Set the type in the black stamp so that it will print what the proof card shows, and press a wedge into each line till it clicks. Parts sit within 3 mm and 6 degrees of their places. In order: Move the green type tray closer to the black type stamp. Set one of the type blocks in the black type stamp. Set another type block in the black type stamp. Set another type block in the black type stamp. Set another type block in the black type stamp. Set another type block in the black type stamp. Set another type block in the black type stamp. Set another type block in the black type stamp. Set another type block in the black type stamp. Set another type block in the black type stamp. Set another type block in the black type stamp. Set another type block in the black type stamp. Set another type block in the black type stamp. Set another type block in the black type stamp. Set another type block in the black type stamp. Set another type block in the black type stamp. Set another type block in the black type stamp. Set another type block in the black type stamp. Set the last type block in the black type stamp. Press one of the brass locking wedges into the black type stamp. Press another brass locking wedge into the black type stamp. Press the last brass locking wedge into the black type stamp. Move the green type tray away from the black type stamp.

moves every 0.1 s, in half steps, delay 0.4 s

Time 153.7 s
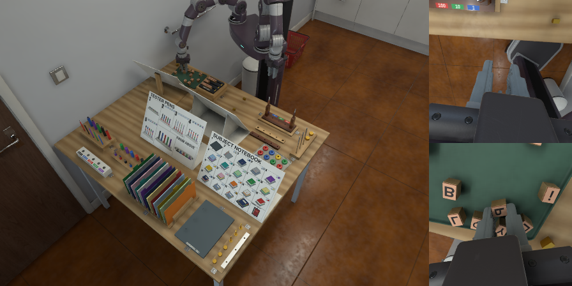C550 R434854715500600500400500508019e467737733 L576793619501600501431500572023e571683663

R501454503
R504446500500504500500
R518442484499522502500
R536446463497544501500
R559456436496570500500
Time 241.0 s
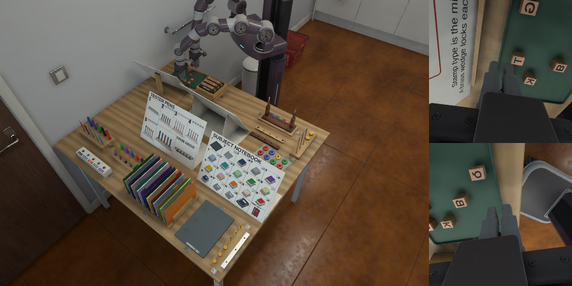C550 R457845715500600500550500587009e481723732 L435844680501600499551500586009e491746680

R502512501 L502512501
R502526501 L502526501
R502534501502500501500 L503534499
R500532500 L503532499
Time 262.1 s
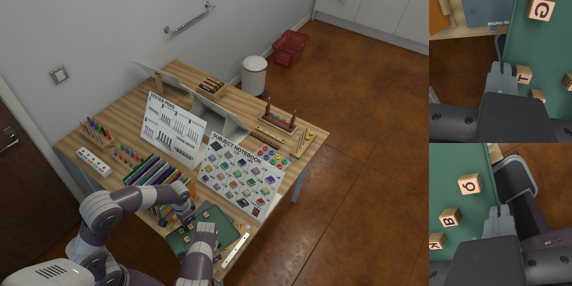C550 R486783346500600500559500419003e481684291 L462783381500600500558500419002e419684346

B512532501
B514537501
B515541500
B517546500
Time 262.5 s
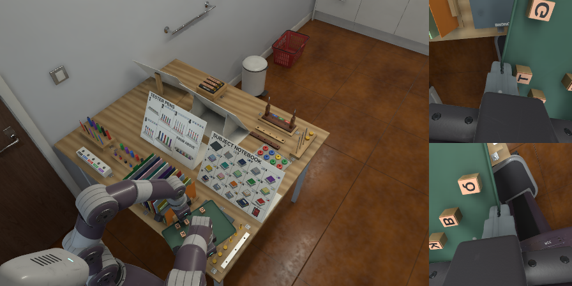C550 R481783353500600500558500419003e477684296 L457783387500600500558500419002e415684351

B519550501
B521554501
B522558500
B523561500
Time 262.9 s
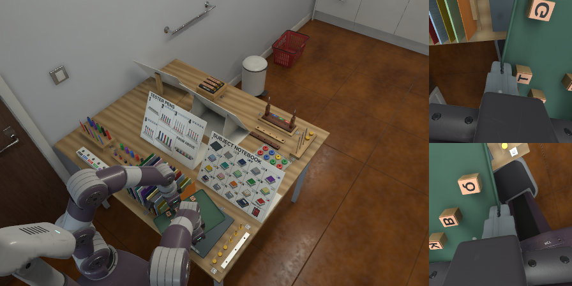C550 R472783364500600500559500419003e467684309 L448783399500600500558500419002e405684364

B524564501
B525566501
B525568501
B526570501
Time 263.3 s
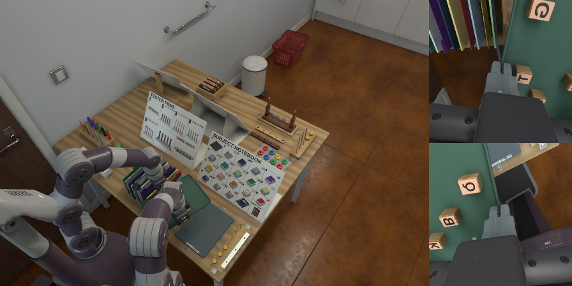C550 R457783383500600500559500419003e452684328 L434783418500600500558500419002e390684382

B526571501
B527571500
B528573500
B528573501
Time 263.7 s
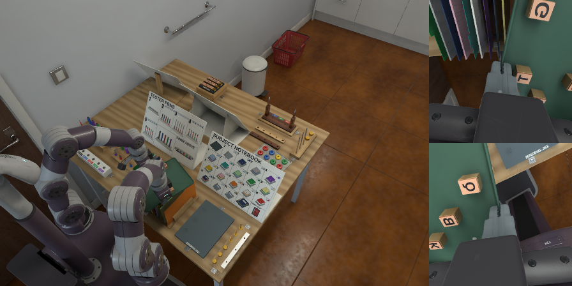C550 R437783409500600500559500419003e434684351 L413783444500600500558500419002e372684405

B527573501
B527572501
B527572500
B526570501
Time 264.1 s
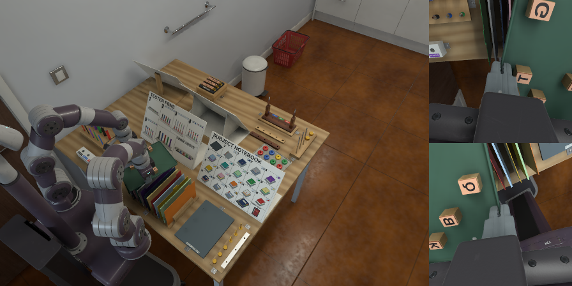C550 R419783431500600500559500419003e415684376 L396783466500600500559500419002e353684430

B525568501
B524565501
B524563500
B523560500
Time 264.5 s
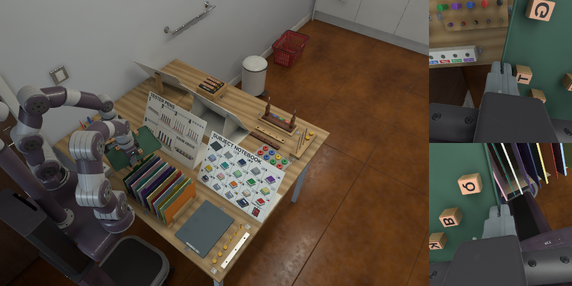C550 R397783460500600500559500419003e395684401 L373783495500600500559500419002e333684455

B521556501
B520553501
B519549500
B517546500
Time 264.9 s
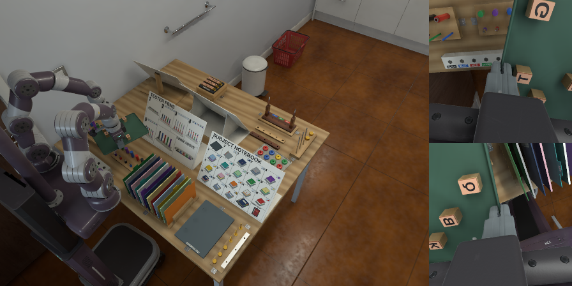C550 R379783483500600500559500420003e376684425 L355783517500600500559500419002e314684478

B515541501
B513536501
B512532500
B510526500
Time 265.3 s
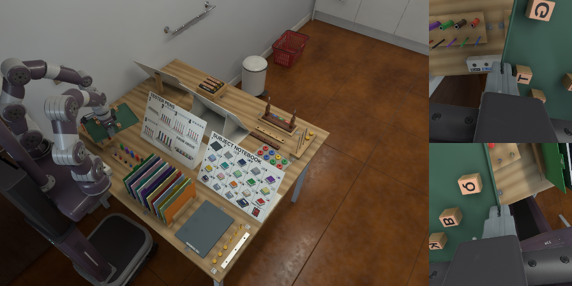C550 R364783501500600500559500420003e362684443 L340783536500600500559500419002e299684497

B508521500
B506516500
B504511500
hold
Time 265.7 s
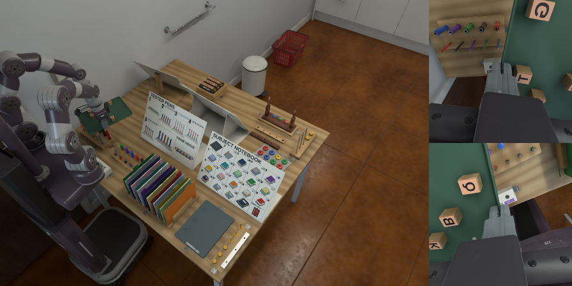C550 R354783513500600500560500420003e351684456 L330783548500600500559500419002e289684510

hold
hold
hold
hold
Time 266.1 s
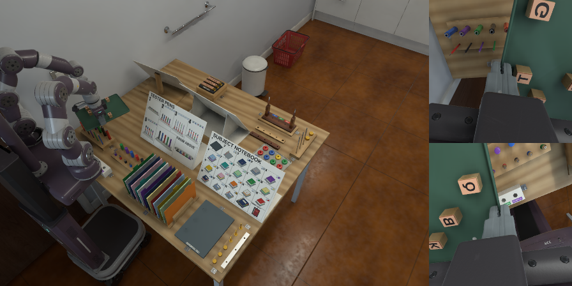C550 R350783518500600500560500420003e346684462 L326783553500600500559500419002e284684516

hold
R498504510 L498504510
R497514523e502498536 L497512523e504504506
R497526540e505502559 L497526540e517516531
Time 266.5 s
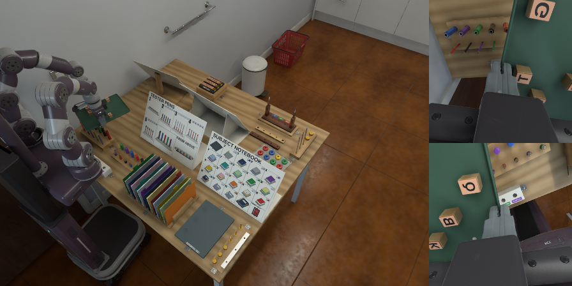C550 R351783518500600500560500420003e346684462 L327783552500600500559500419002e284684516

R496534557e504512574 L496536557e524522544
R494544572e502526584 L496544573e528530556
R493550580e502538590 L494550583e526536564
R493552584e500544590 L493552584e525542568
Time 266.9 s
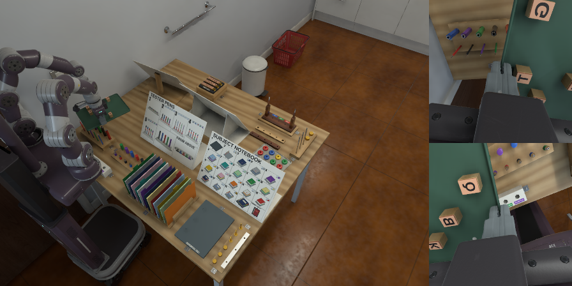C550 R350785521500600500560500420003e347684466 L326785556500600500559500419002e285685518

R493552584503500499500e500548585 L493552584e522546569
R494552583e499554582 L493552584e520550568
R494552583e498558578 L493552584e516554568
R494552583e498562574 L493552584504500502500e514558567
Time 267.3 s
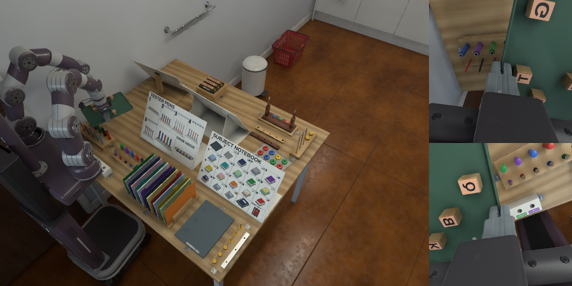C550 R349795536500600499560499420003e347689483 L325795571500600499559499419002e290691529

R494550583e497566571 L493550584e513562565
R494552583 L493552584
R495552581503502499500 L494552583503500499500
R495556576 L495556576
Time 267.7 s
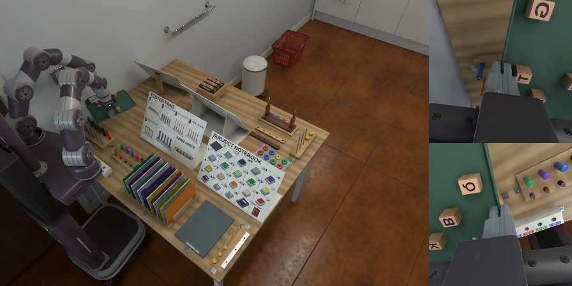C550 R348806554500600499559499420003e347700501 L324806589500600499559499419002e294702544

R494562567 L495560570
R497570551 L496570553
R498576534 L497576536
R499580517 L498578519504500502500
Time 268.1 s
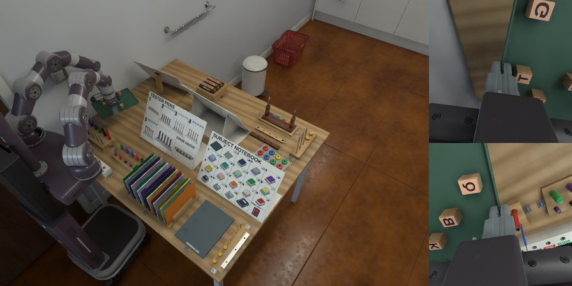C550 R347818572500600499559499419003e346715516 L323818606500600499558499419002e296716557

R500580504 L499578506
R503578499 L500576500
R503570497 L501570498
R502558496 L501556498
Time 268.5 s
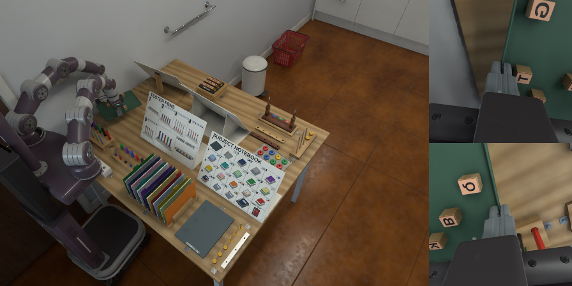C550 R346833582500600499559499419003e346733525 L323833617500600499558499419002e297732566

R502542496 L501540498
R502526496 L500526496
R502518496 L500518496
R502514496 L499512497
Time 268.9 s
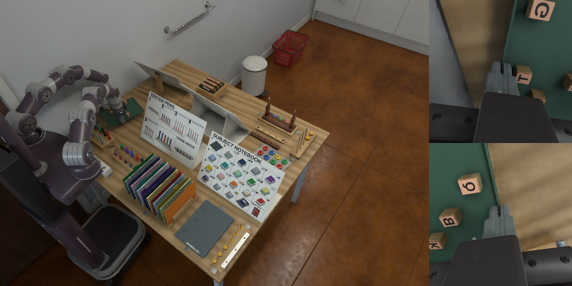C550 R346849583500600499559500419003e346746528 L323849617500600499558499419002e299746569

R502512496 L501510498
R502506496 L501506498
hold
hold
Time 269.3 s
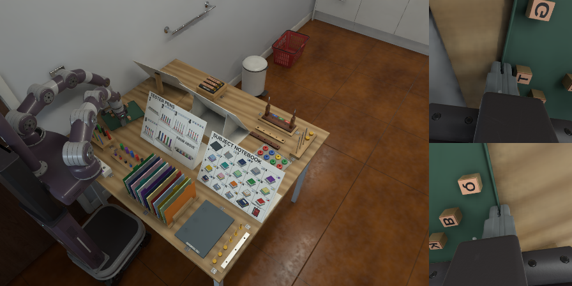C550 R346855583500600500559500419003e346752529 L323855617500600500558500419002e299752570

hold
R500498496499500502510 L499498497500500500510
hold
hold
R501498498
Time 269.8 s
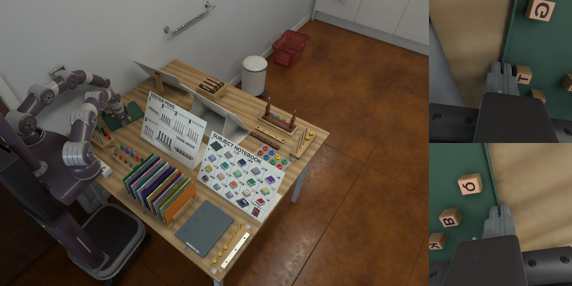C550 R346857583500600500559500419003e346754529 L323857617500600500558500419002e299753570

R501486498 L500488496
R501468498 L500468496
R501442498 L502444496
R500422496 L500426496499500502500
R501402492500500500503 L499410493
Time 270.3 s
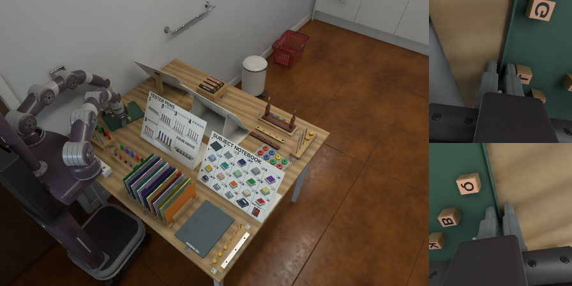C550 R346857582500600500559500419013e346754529 L323857618500600500558500419012e299754570

R505390485500498500500 L500396491499498502500
R514390469500494500509 L498392475500496500511
R523402447497490501500 L495398452500492500500
R533414425497486501513 L491410431499486502520
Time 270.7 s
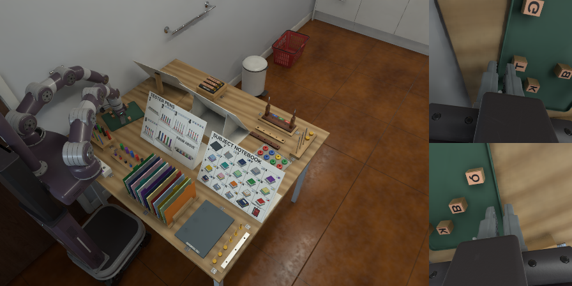C550 R346847583500600500559500419013e346745528 L323847617500600500558500419012e299745569

R541428411498484499500 L490424415497484501500
R545436404498482499513 L487434405497482501513
R543440403498482499500 L485438401497482501500
R543440403498482499513 L486438402497480501513
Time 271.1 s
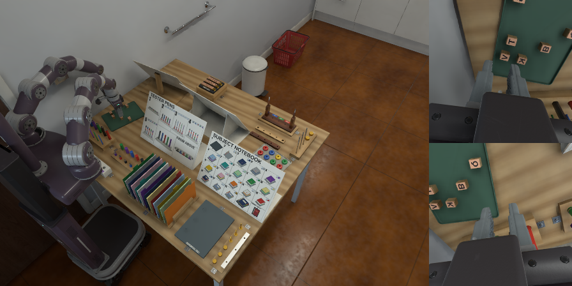C550 R349825577499600501562501421025e347725521 L322826613500600501561500420023e297726563

R543440403498482499500 L486438402497480501500
R543440403496482498513 L486438402497482501514
R545438404498482499500 L485438400498482499500
R545440404498482499513 L485440401498482499512
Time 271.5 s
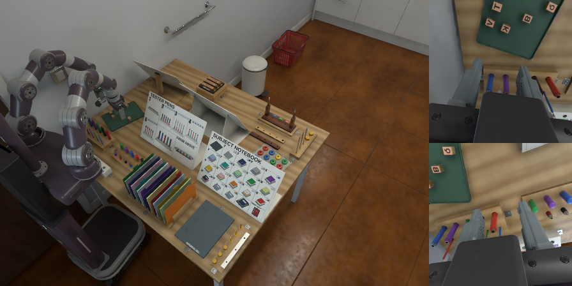C550 R357812559499600501571501429051e352706507 L319812595500600501570501429050e293707550

R542442405498482499500 L486440404497482501500
R534450419496484498505 L488450418497484501505
R527462440496490500500 L491462441497488501500
R516478463496494500500 L495478467497492501500
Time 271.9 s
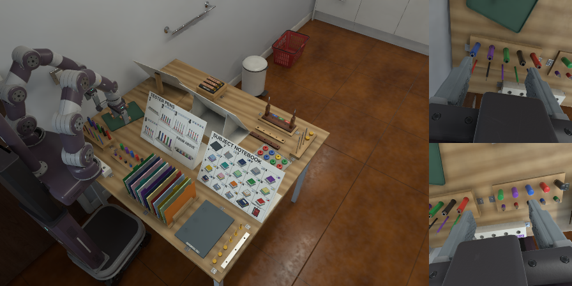C550 R366799539499600501579501439077e355693490 L316800575500600501579501439077e288693533

R508490486 L498490486
hold
hold
hold
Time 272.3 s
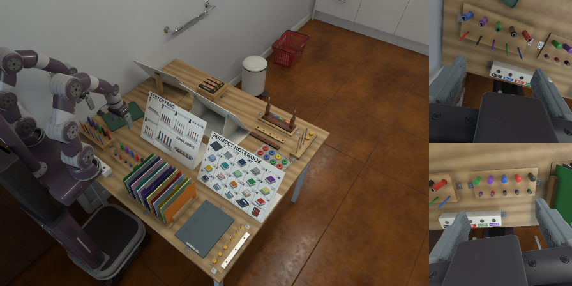C550 R373789523499600501585501448094e354686474 L314789559500600501585501448094e281686519

hold
hold
hold
hold
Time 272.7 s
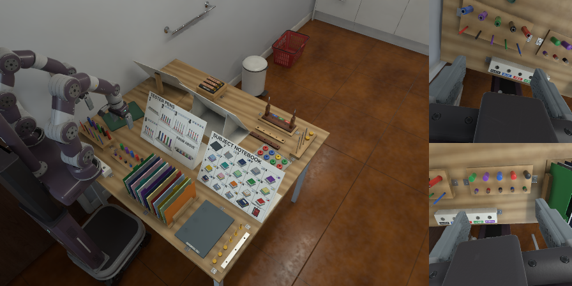C550 R374788521499600499586500449094e354685473 L314788557499600500586501449094e280685517

hold
hold
hold
hold
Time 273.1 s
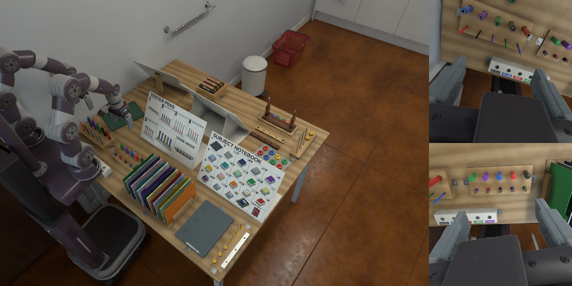C550 R374788521499600499586500449094e354685473 L314788557499600500586501449094e280685517

hold
hold
hold
hold
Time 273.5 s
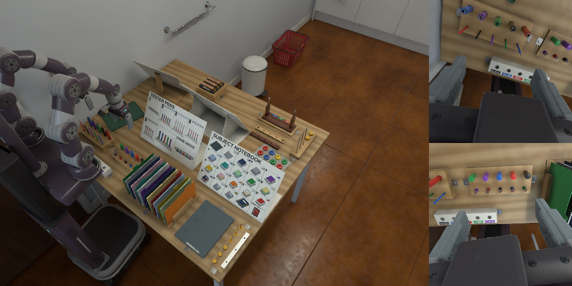C550 R374788521499600499586500449094e354685473 L314788557499600500586501449094e280685517

hold
hold
hold
hold
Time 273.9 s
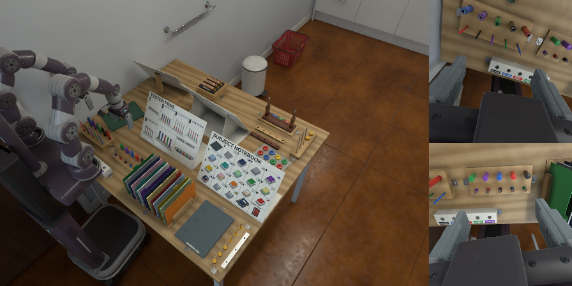C550 R374788521499600499586500449094e354685473 L314788557499600500586501449094e280685517

done
